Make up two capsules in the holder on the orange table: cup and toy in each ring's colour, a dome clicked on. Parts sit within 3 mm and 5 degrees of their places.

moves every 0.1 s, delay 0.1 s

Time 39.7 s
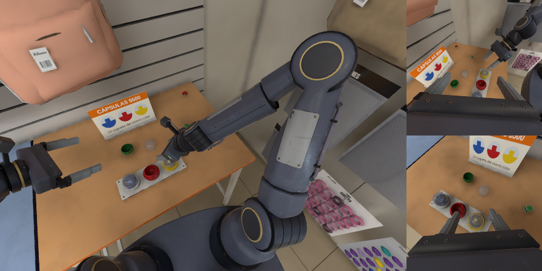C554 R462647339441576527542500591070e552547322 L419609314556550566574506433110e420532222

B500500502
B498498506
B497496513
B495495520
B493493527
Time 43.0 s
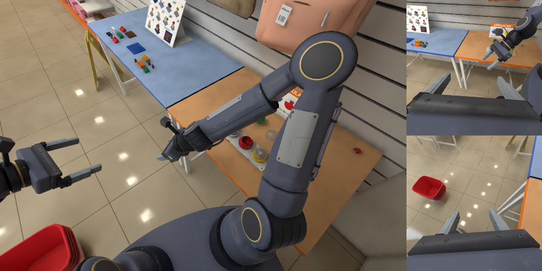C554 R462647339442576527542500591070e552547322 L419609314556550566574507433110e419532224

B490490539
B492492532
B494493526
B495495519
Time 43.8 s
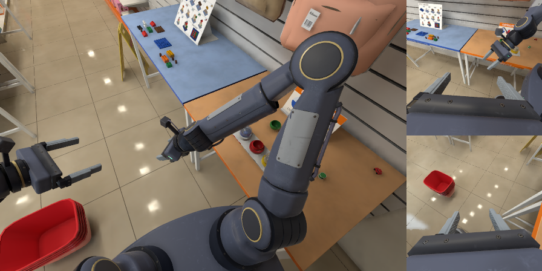C554 R462647339441576527542500591070e552547323 L419609314556550566574507433110e420532223

hold
R503499499
R512500498501497499500
R524501498501494498500
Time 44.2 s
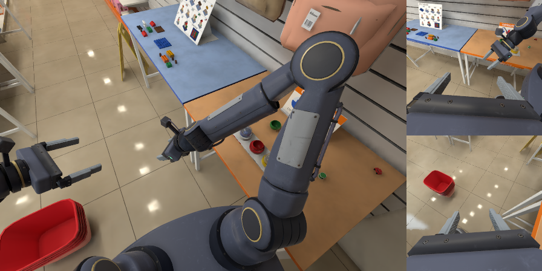C554 R462647339441576527542500591070e552547322 L419609314556550566574506433110e420532222

R537502497502491497500
R545503497503489496460
R553504496503487495460
R555503496503486495460
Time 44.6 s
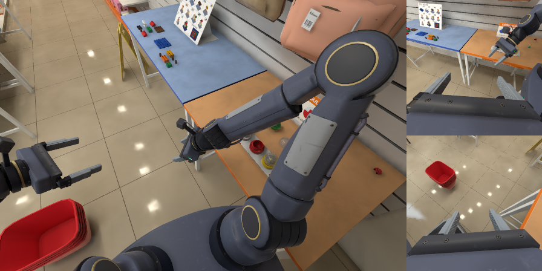C554 R478648338442579522529495596070e558542313 L419609314556550566574506433110e420532222

R557503496503486495500
R558505495503486494471
R558505496503486494500
R559505496503486494500
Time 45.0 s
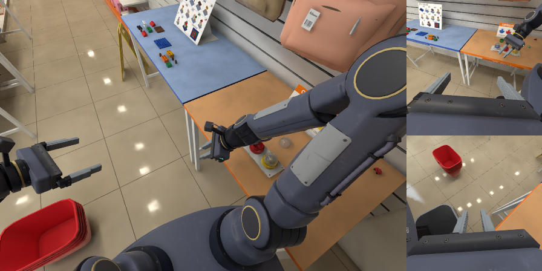C554 R498649337444581515511490599030e562536298 L419609314556550566574506433110e420532223

R560505497503486494500
R560505496503485494500
R558504497504485494500
R560504497504485494500
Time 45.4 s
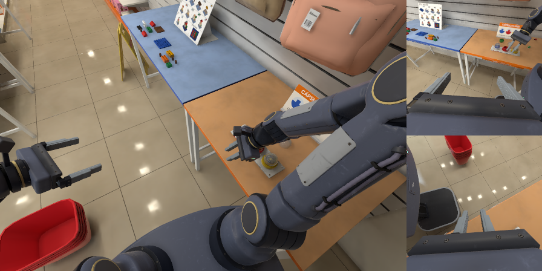C554 R522651336448585508490485598028e565535291 L419609314556550566574506433110e420532223

R558504497503486494500
R559505498503486494500
R558505498503486494500
R559505498503485494500
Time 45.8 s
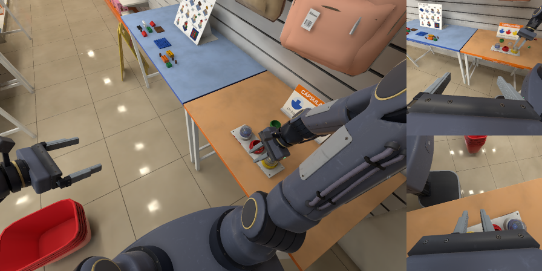C554 R549653334454589501467481592028e567535290 L419609314556550566574507433110e420532223

R558504498503486495500
R559504497503486495500
R560504497504486494500
R559504497504485494500
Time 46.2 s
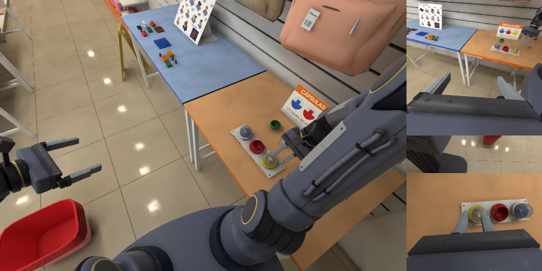C554 R573654333461592497448481583028e570538295 L419609314556550566574507433110e420532223

R559504498504485494500
R560504498503485494500
R559504497503486494500
R558504497503486494500
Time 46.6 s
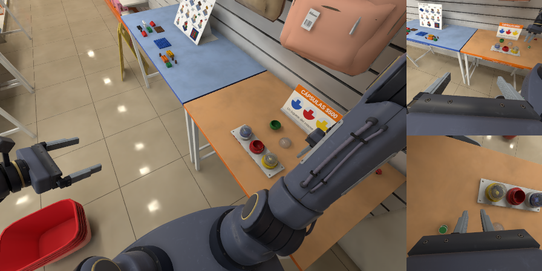C554 R598656333469595494430482569028e575542301 L419609314556550566574507433110e420532223

R557504497504486494500
R559504498504486494500
R558504498504486495500
R558504498503486495500
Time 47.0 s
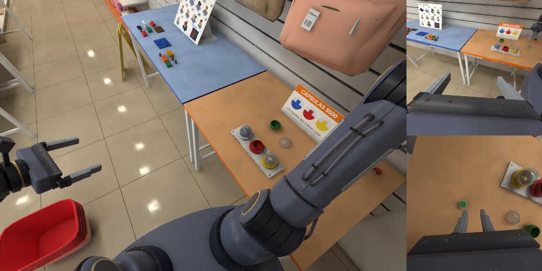C554 R622658332478597493416484553028e582549306 L419609314556550566574507433110e420532223

R558504498503486494500
R557504498504486494500
R557504498504485494500
R558505498504485494500
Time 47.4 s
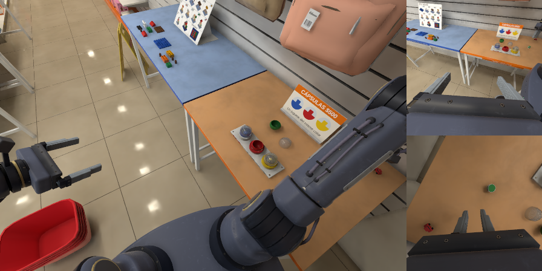C554 R646660331486599494406489534028e591559309 L419609314556550566574507433110e420532222

R557505499504486494500
R557505498504486494500
R555506498504486494500
R551507498503487494500
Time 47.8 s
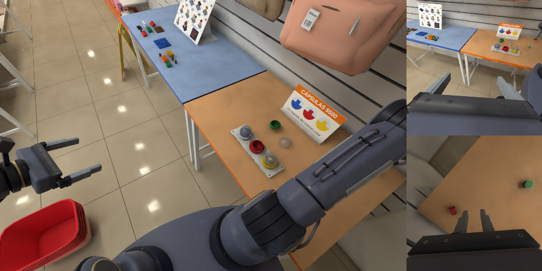C554 R670662331495600497401495513028e603573308 L419609314556550566574507433110e419532223

R537507500503490496500
R522505500502494497500
R511502500501497498500
hold
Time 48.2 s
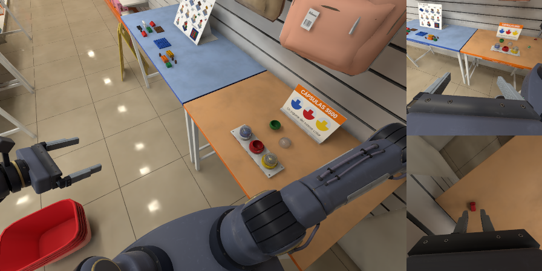C554 R683665331499600500400499500028e611589306 L418609314556550566574507433110e419532223

hold
hold
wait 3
R498498500
hold
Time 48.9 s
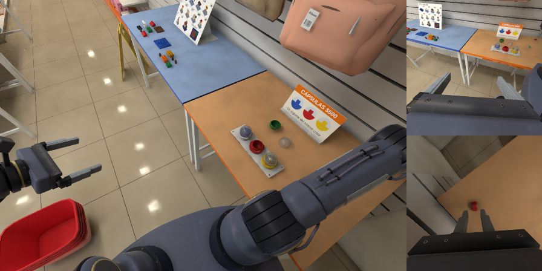C554 R684665331500600500400500500028e612590306 L418609314556550566574507433110e419532223

hold
hold
R499505499
R499511499
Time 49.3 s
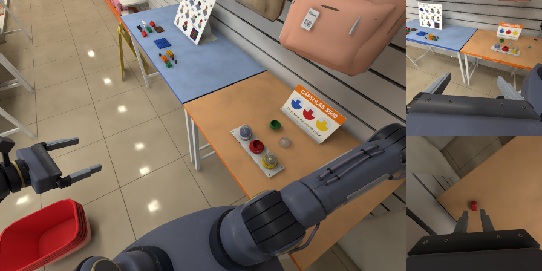C554 R684665331500600500400500500028e611589306 L418609314556550566574507433110e419532223

R499519499
R499521499
R499519499
R499512499
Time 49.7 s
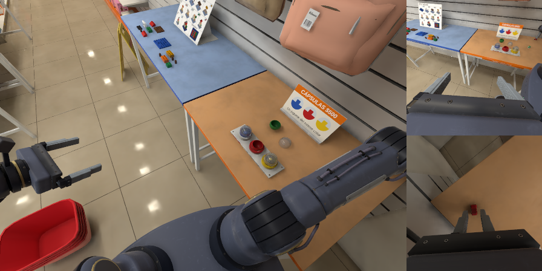C554 R683672331500600500400500500028e612593306 L418609314556550566574507433110e419532223

R499505499
hold
hold
R499499500501500500482
hold
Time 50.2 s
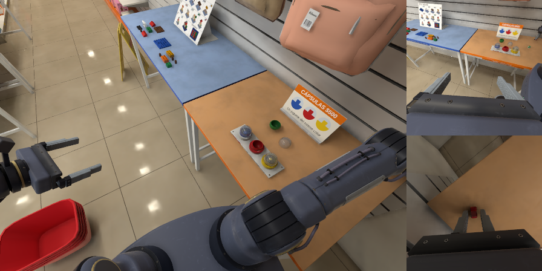C554 R683675331500600500400500500028e612594306 L418609314556550566574507433110e419532223

hold
hold
hold
hold
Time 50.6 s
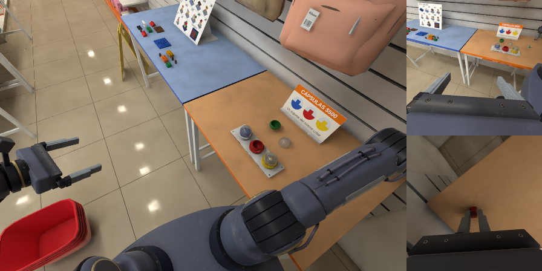C554 R683676331500600501400500500013e612594306 L418609314556550566574507433110e419532223

hold
R500499499500500500497
hold
R499499499
hold
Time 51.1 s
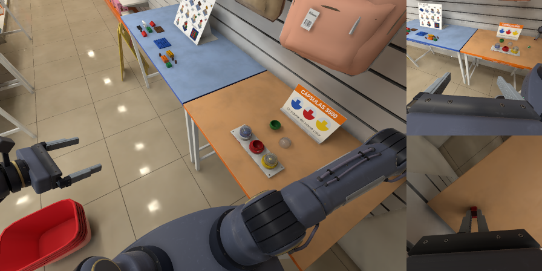C554 R683675331500600501400500500013e613594306 L418609314556550566574507433110e419532223

hold
hold
R496490494500499500500
R491481489500497500500
R478472487500492500500
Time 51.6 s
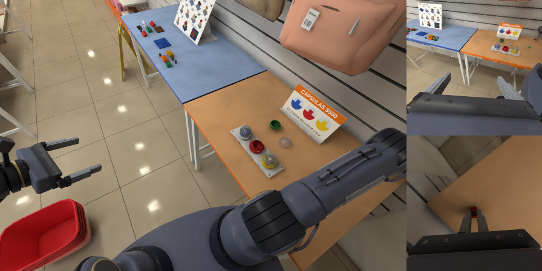C554 R683675330500600500400500499013e612592306 L418609314556550566574507433110e419532222

R463470490500489500500
R452474496500487500500
R445480502500486500500
R444487507499486500500
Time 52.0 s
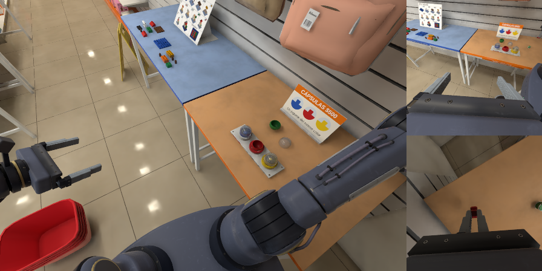C554 R673665327500600501401500488013e603570304 L418609314556550566574507433110e419532223

R444491510499487501500
R444494512500487501500
R445495513500487501500
R445496514500487500500
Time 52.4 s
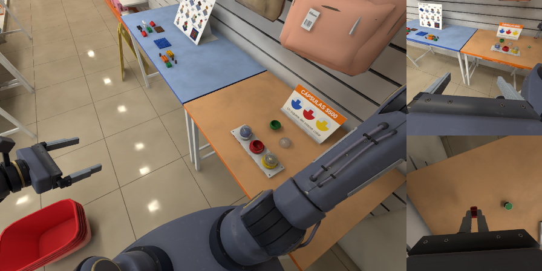C554 R647660331500600500406500467013e590554303 L419609314556550566574507433110e420532222

R444498515500488500500
R445499516500488500500
R444499517500488501500
R447499517500488501500
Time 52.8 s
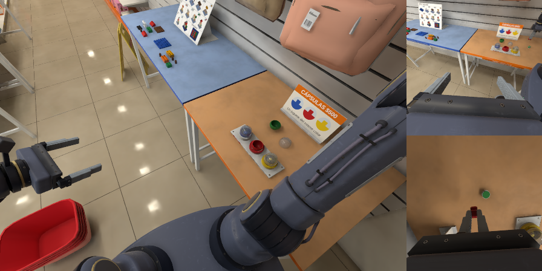C554 R624659337501600500413501450013e581546301 L419609314556550566574507433110e420532223

R445500517500488501500
R446501517500488500500
R446501516499488500500
R446501517500487500500
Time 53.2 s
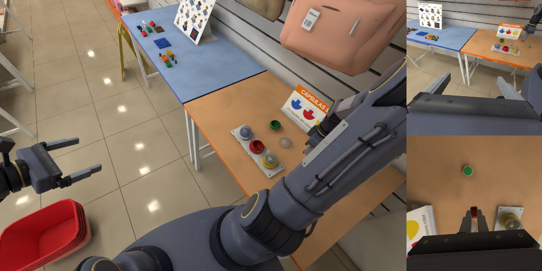C554 R605659344500600500422500438013e575542300 L419609314556550566574507433110e420532222

R446502517500487500500
R446502517500488500500
R447503517500488501500
R449504516500488501500
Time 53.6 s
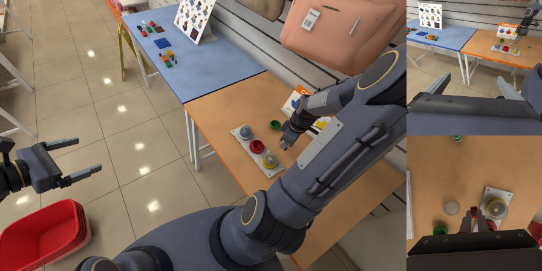C554 R580660352501600500436500423013e571541302 L419609314556550566574507433110e420532222

R454506514500489500500
R465506510500492500500
R478506506500494500500
R491503502
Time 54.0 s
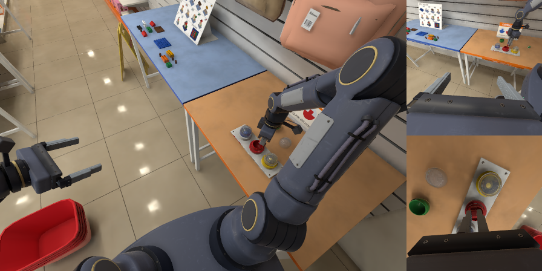C554 R563662357500600500447500415013e567543309 L419609314556550566574507433110e420532222

hold
hold
hold
hold
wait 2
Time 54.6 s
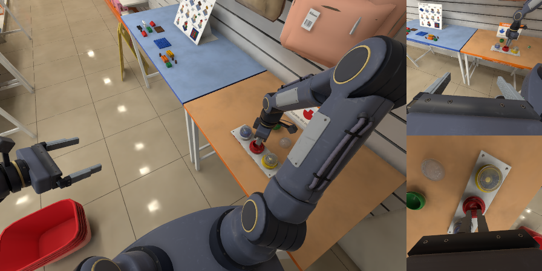C554 R559663359500600500450500413013e566543310 L419609314556550566574506433110e420532222

R501500499
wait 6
R500505499
R500512499
R500517499
R501517499
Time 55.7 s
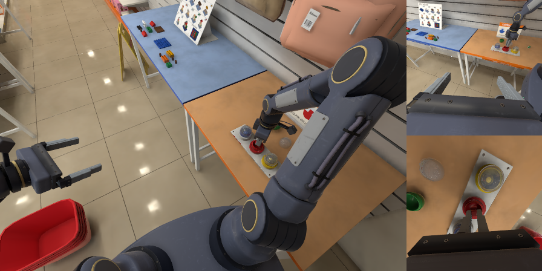C554 R559666359500600500450500413013e566544312 L419609314556550566574506433110e420532223

R501513499
R500509499501500500503
R500504499
hold
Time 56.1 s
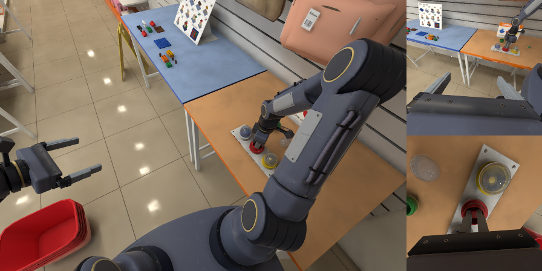C554 R559671359500600500450500413013e566547316 L419609314556550566574506433110e420532222

hold
hold
hold
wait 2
R500490499
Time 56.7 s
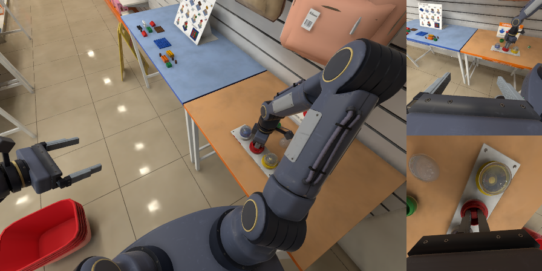C554 R559672359500600500450500413016e566547317 L419609314556550566574506433110e420532223

R501480499500499500500
R505477500500496497500
R511481501500492494500
R516487502500488491500
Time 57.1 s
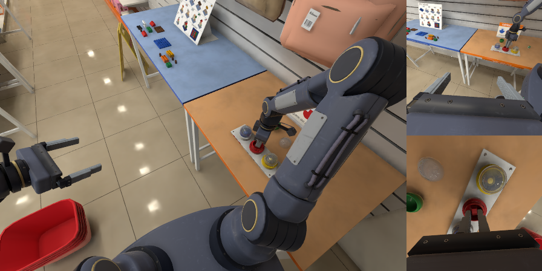C554 R560666359502600500452501412016e566544312 L419609314556550566574507433110e420532222

R519493502500486489500
R520497502500485488500
R521497502500484488540
R521497502500484488540
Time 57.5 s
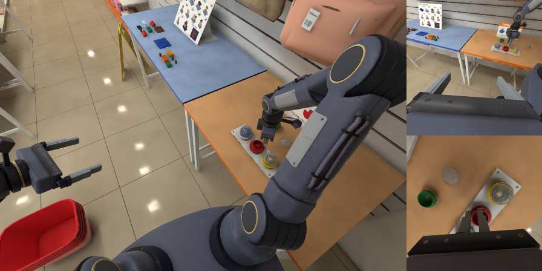C554 R567662360516599502470507405016e564543311 L419609314556550566574506433110e420532222

R521497502500484487540
R521497503500484487540
R521496503500485488540
R520496503500485488540
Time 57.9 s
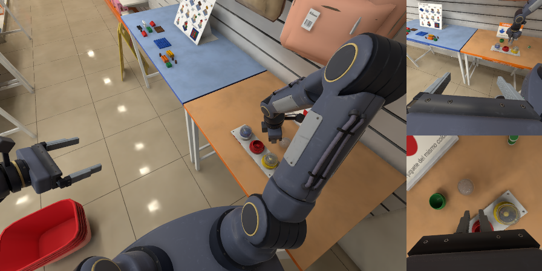C554 R576662361532594507494510401028e562542312 L419609314556550566574506433110e420532222

R519497503500484488531e499501502
R519498503500484488500
R520498503501485488500
R519498503501485488500
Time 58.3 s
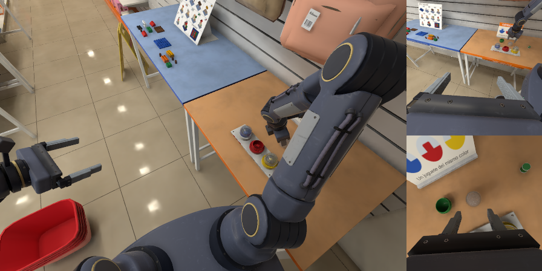C554 R584661363545588516518508402068e562543312 L419609314556550566574507433110e420532222

R518499503500485488500
R516500504500485488500
R514502504500486489500
R510503502500489491500
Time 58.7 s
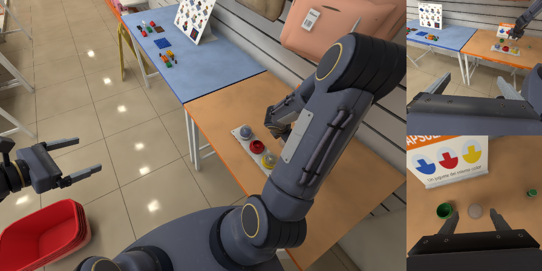C554 R591661365555580527539504408073e560544315 L419609314556550566574506433110e420532222

R506503500500493494500
R502502500
hold
R500499499501500500500
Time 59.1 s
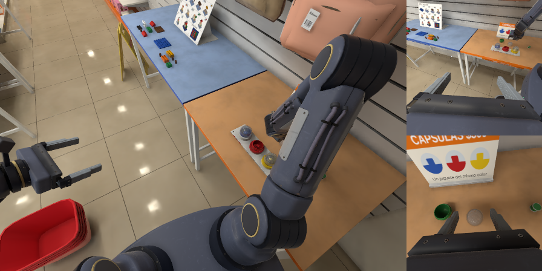C554 R594662366558574533549500413073e560546318 L419609314556550566574506433110e420532222

hold
hold
hold
R503508500
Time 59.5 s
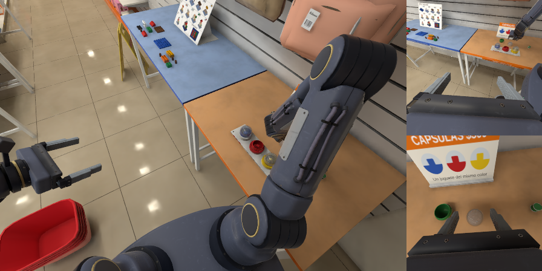C554 R594662366558574533550500413073e560546318 L419609314556550566574506433110e420532222

R505517501
R506526503
R506528504
R505525502
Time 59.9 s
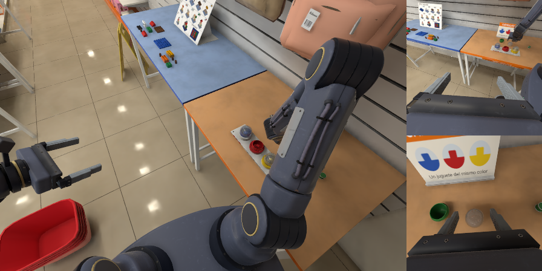C554 R595668366558574533550500413073e561550323 L419609314556550566574506433110e420532222

R503517501
R501509499
R500503499
hold
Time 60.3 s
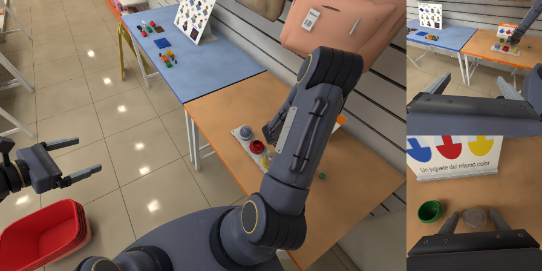C554 R597676367558574533550500413073e562557329 L419609314556550566574507433110e420532222

R500499499500500500476
R500499499
hold
hold
hold
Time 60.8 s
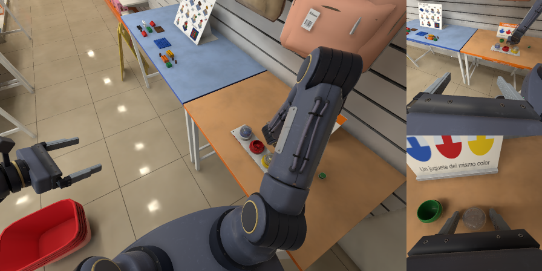C554 R597676367558574533550500413064e562557330 L419609314556550566574507433110e420532222

hold
hold
hold
R499490499500498500500
R497479499500496500500
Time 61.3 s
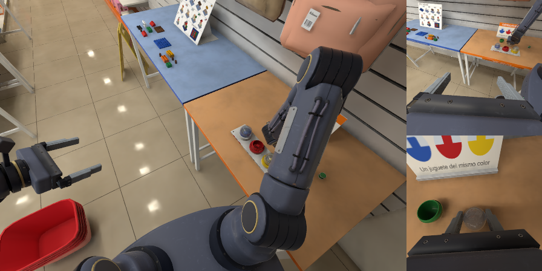C554 R597676367558574533550500413053e562557330 L419609314556550566574507433110e420532222

R489467498500492500500
R479461496500488500500
R466466494500484500500
R456477492500483500500
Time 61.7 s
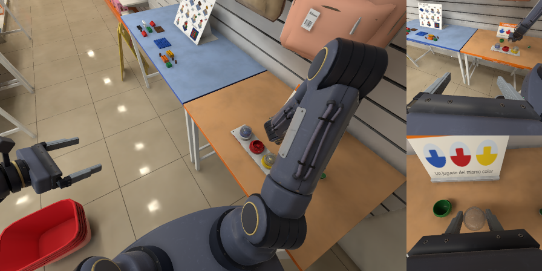C554 R592665367554574539559500419053e561547319 L419609314556550566574507433110e420532222

R450489491500482500500
R448498490500482500500
R451508490500483500500
R458514491500485501500
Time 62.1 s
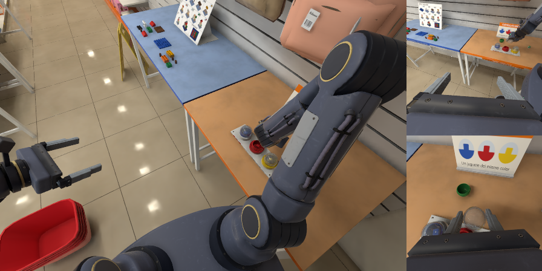C554 R576659364545574550575500434053e559541311 L419609314556550566574506433110e420532223

R472516494500489501500
R488514497500494501500
R497509499500497500500
hold
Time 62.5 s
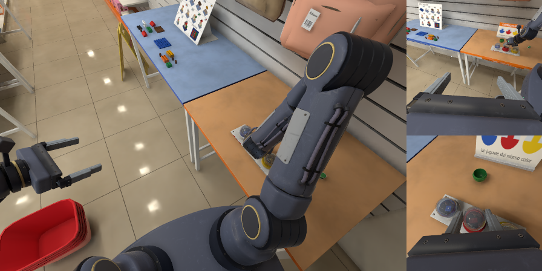C554 R561665361534574557586500449053e558545318 L419609314556550566574506433110e420532222

hold
hold
hold
R500500500
hold
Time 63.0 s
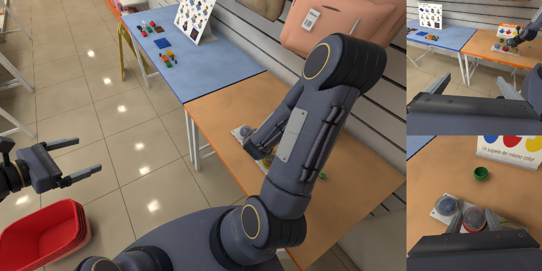C554 R561666361533574558587500450053e557546319 L419609314556550566574506433110e420532222

R500501500
R500501499500500500511
R500501499
hold
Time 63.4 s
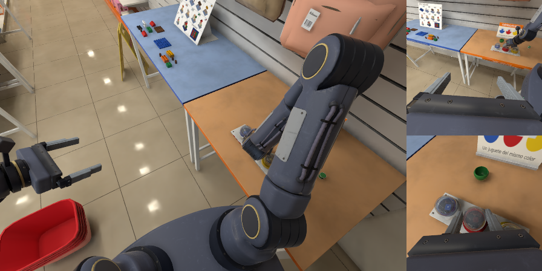C554 R561666361534574558587500450053e557546320 L419609314556550566574506433110e420532222

hold
hold
hold
R500491498
R500483497
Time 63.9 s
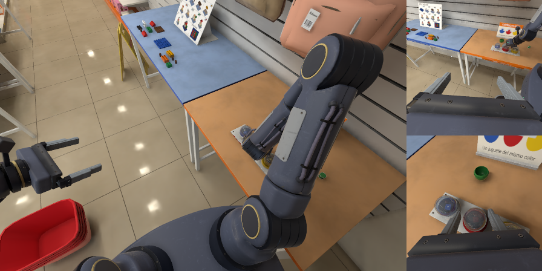C554 R560666361534574558587500450064e557546320 L419609314556550566574506433110e420532222

R500481497
R500485497
R501490498
hold
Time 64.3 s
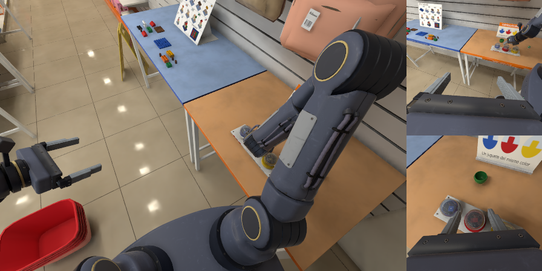C554 R560659360533574558587500450064e558541312 L419609314556550566574506433110e420532223

hold
R500500500500500500461
hold
hold
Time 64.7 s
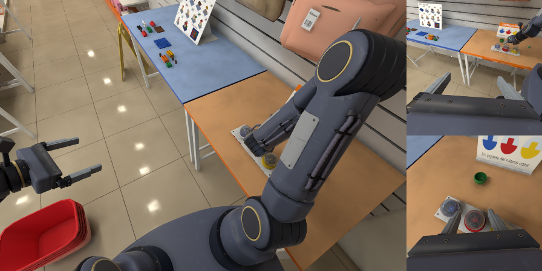C554 R560659360533574558587500450064e558541311 L419609314556550566574506433110e420532223

hold
hold
hold
hold
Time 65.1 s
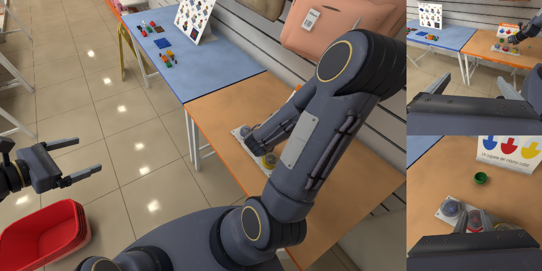C554 R560659360533574558587500450025e558541311 L419609314556550566574506433110e420532223

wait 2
R500502499
R500504499
R500505499
R500504499
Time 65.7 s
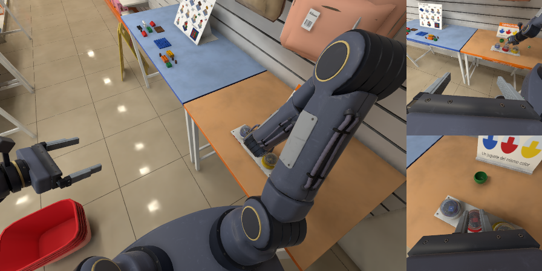C554 R560660360533574558587500450025e558541312 L419609314556550566574507433110e420532223

R500503499
hold
hold
R501506499
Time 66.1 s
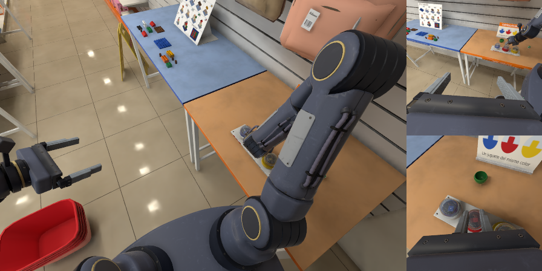C554 R560661361534574558587500450025e558542313 L419609314556550566574507433110e420532223

R501509499
R500512498
R500515498
hold
